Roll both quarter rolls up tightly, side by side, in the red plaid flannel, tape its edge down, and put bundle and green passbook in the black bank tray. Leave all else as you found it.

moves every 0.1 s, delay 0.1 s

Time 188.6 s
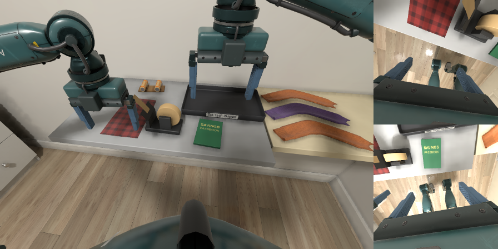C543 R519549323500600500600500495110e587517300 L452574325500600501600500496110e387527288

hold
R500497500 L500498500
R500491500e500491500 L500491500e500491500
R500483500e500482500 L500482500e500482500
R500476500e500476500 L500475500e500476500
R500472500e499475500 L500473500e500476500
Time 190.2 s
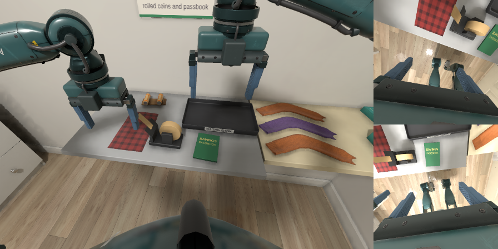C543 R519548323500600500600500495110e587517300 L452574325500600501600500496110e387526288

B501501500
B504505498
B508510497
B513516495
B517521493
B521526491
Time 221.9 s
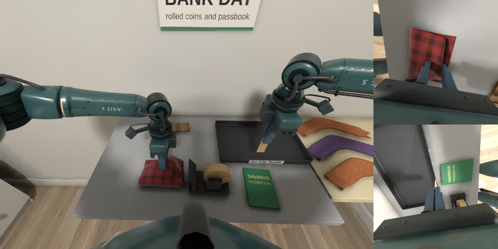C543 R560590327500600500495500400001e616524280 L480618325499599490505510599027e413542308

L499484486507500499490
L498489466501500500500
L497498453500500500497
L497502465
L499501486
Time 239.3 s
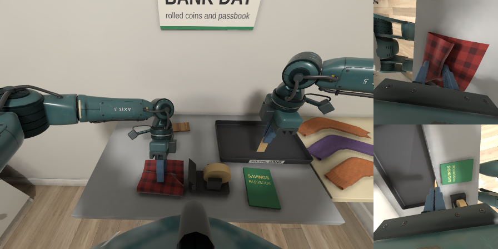C543 R560590327500600500495500400001e616524280 L480618311497583444504556583037e418549309

L499499488507500499500e489491497
L499500489509500500508
L499502490513500500500
L499504492517500499507
L499507495521500499500
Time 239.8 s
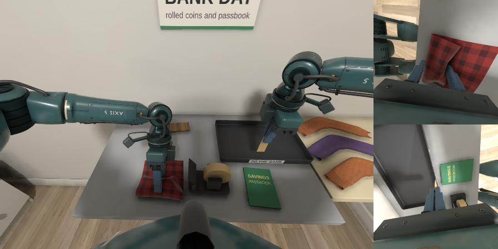C544 R560590327500600500495500400001e616524280 L479618306497590456505544590053e413545307

L500508498524499499504
L500509500525499499500
L500508501522500498500
L501505502514500499500
L501502504505500499485
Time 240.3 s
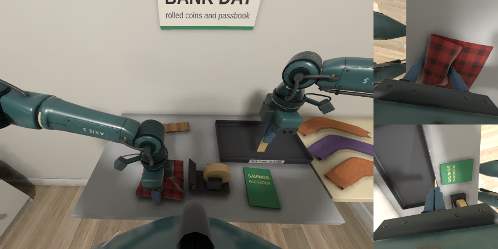C543 R560590327500600500495500400001e616524280 L479622304499600495506505600064e409541306

hold
hold
hold
hold
hold
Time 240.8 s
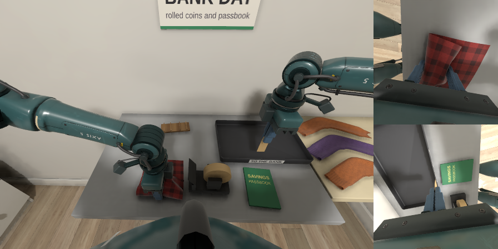C543 R560590327500600500495500400001e616524280 L480622305500600500506500600053e409541306

L499500500500500500496
hold
hold
L500501500
hold
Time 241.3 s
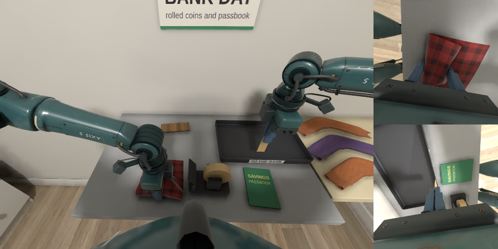C543 R560590327500600500495500400001e616524280 L479622305500600500506500600052e408541306

L500501501500500501515
L500500503496500501503
L501498505492500500500
L501496505490500500500
L501496505490500500500
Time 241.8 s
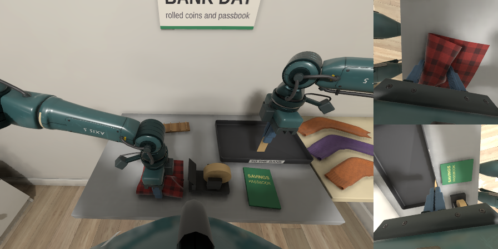C543 R560590327500600500495500400001e616524280 L480622307500600493506508600055e409541306

L501496506490501500500
L501497506491500500500
L500500503498500500500e502498501
L500503501507500500500e499493500
L499505499514500500500
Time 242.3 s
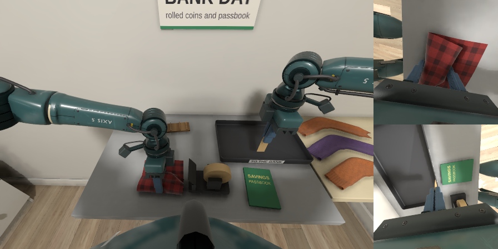C544 R560590327500600500495500400001e616524280 L480621309499598482506518598055e410542306

L499505498516500500500
L500502501508500499500
L501498505497500500500
L501497507491500500500
L501497506489500500500
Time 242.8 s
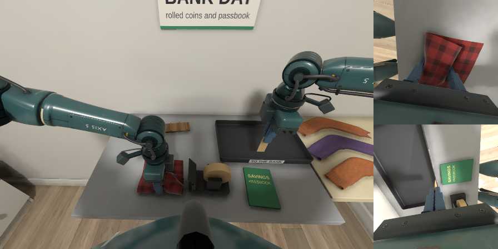C543 R560590327500600500495500400001e616524280 L480622310499600493506507600055e410539306

L501497506489500500500
L501496506490500501500
hold
L500499501498500500500
hold
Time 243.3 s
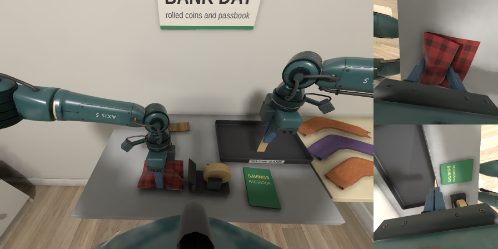C544 R560590327500600500495500400001e616524280 L480620313499598478505522597055e412541307

hold
hold
L500498499492500501500
L499495497484500501500
L500494496481501501500
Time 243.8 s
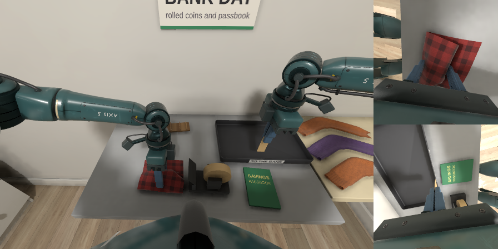C543 R560590327500600500495500400001e616524280 L480620312498596471505529596055e412541307

L500495495483501500500
L500497495488500500500
L500499495493500500497
L500500494
L499501493501500501500
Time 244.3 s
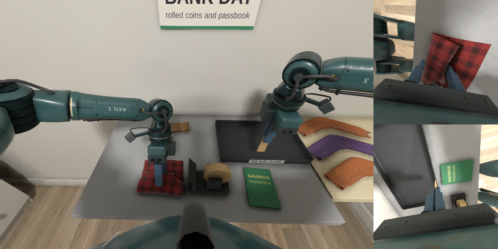C543 R560590327500600500495500400001e616524280 L480618310498587451505550587052e416545308

L499503495509500500500
L500505498516500499495
L500504500513500499500
hold
L500502501
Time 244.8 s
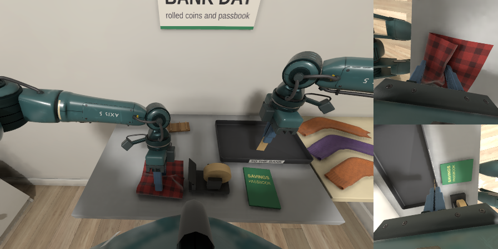C543 R560590327500600500495500400001e616524280 L480619308498594465506535593048e412543308

hold
hold
hold
hold
hold
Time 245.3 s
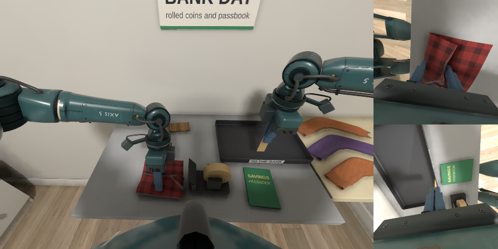C543 R560590327500600500495500400001e616524280 L480619308498594465506535593048e412543307

hold
hold
hold
hold
hold
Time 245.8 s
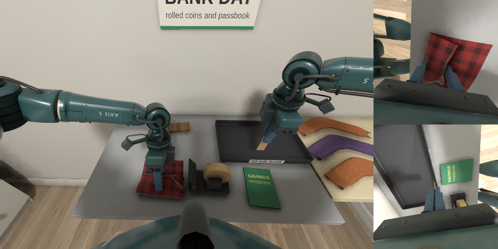C543 R560590327500600500495500400001e616524280 L480619308498594465506535593048e412543307

hold
hold
hold
hold
hold
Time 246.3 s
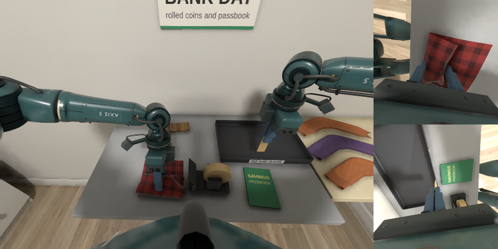C543 R560590327500600500495500400001e616524280 L480619308498594465506535593048e412543307

hold
hold
hold
hold
hold
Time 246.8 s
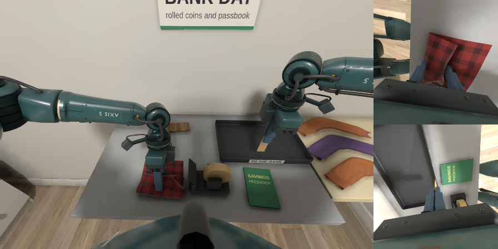C543 R560590327500600500495500400001e616524280 L480619308498594465506535594048e412543307

hold
hold
hold
hold
hold
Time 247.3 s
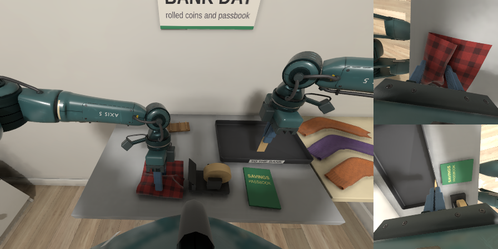C543 R560590327500600500495500400001e616524280 L480619308498594465506535594048e412543307

L500501503498500500500
L500501506496500500497
L501501508495500500500
L500501508496500501496
L500502509498500500500
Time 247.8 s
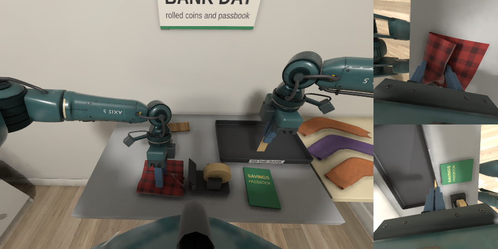C543 R560590327500600500495500400001e616524280 L480619311498592460506540591044e414544308

L500503509499500500497
L500503509499500500500
L501503507499500500496
L501503506e505498502
L500502505500500500500
